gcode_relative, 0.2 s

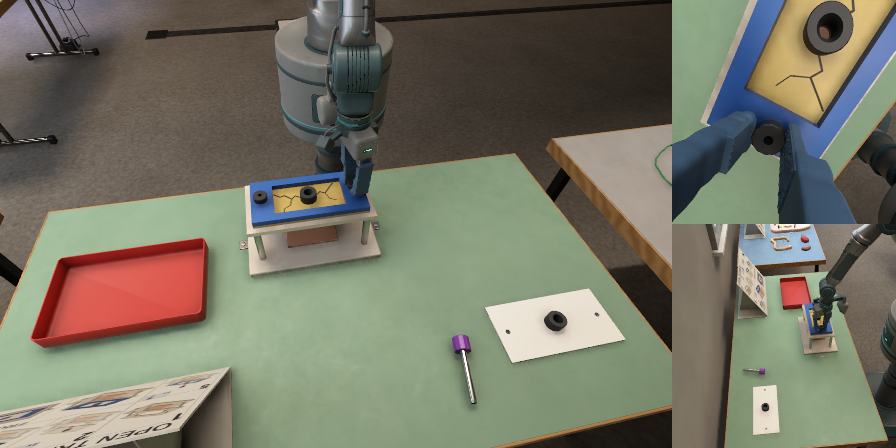R 503 5 157, 0 1 -100, -95 -32 0, 28. Base. Camera 1069 -74 695, -64 5 -77, 7 100 1

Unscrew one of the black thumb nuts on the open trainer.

G91 G1 X3.2 Y-4.1 Z0.6 A-0.3 B-0.1 C23.8 S0.0
